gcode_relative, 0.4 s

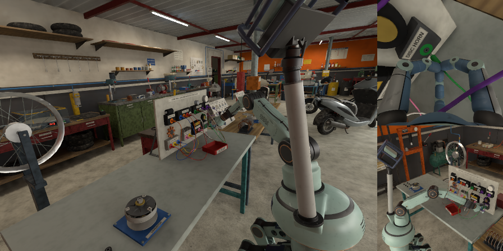R 683 -395 880, 78 -2 -63, -61 -24 -75, 1, tips 0 -7 131, 9 3 133, -9 3 133. Base. Camera -142 843 1333, 64 -72 -28, -76 -65 -5

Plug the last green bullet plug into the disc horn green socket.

G91 G1 X8.1 Y3.3 Z0.7 A-0.3 B2.7 C0.3 S0.0
